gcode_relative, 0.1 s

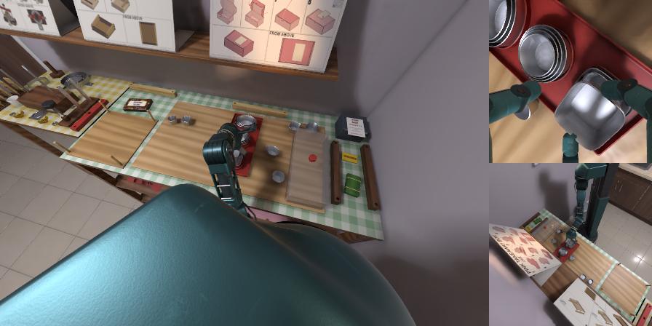R 313 394 108, 33 27 -91, -70 -57 -42, 70, tips 0 -43 152, 38 22 152, -38 22 153. Base. Head 49 59. Camera 75 52 651, 34 39 -85, 75 -66 0

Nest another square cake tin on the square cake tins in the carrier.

G91 G1 X0.1 Y0.4 Z-6.8 A0.0 B0.0 C0.0 S55.3
